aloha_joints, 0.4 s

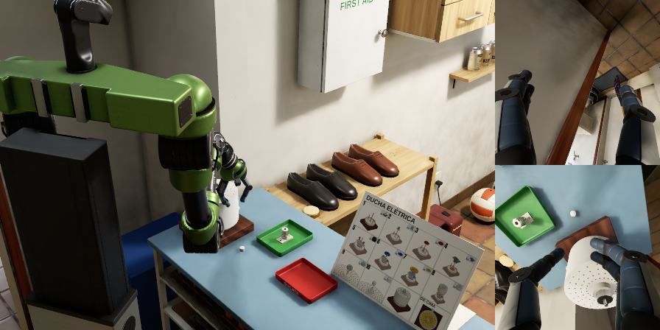R joints -17 14 103 -38 -98 -121, 558 -144 1054, 1 0 -100, -60 80 0, 38, tips 0 -28 146, 12 27 147, -12 27 147. L joints 41 37 76 -30 -114 -46, 532 686 1112, 33 34 -88, -94 6 -33, 126, tips 0 75 145, 12 -74 147, -12 -74 147. Torso joints 772. Base. Camera -994 -765 2129, 82 30 -49, 34 -94 -2
[0.715, 0.637, 1.335, -0.523, -1.986, -0.803, 1.00, 0.000, 0.075, 0.145, 0.012, -0.074, 0.147, -0.012, -0.074, 0.147, -0.297, 0.242, 1.792, -0.658, -1.709, -2.120, 0.30, 0.000, -0.028, 0.146, 0.012, 0.027, 0.147, -0.012, 0.027, 0.147, 0.772, 0.000, 0.000, 0.000]

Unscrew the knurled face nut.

[0.715, 0.636, 1.337, -0.523, -1.987, -0.804, 1.00, 0.000, 0.075, 0.145, 0.012, -0.074, 0.147, -0.012, -0.074, 0.147, -0.413, 0.481, 1.576, -0.706, -1.812, -2.034, 0.30, 0.000, -0.027, 0.146, 0.012, 0.027, 0.147, -0.012, 0.026, 0.147, 0.771, 0.000, 0.000, 0.000]
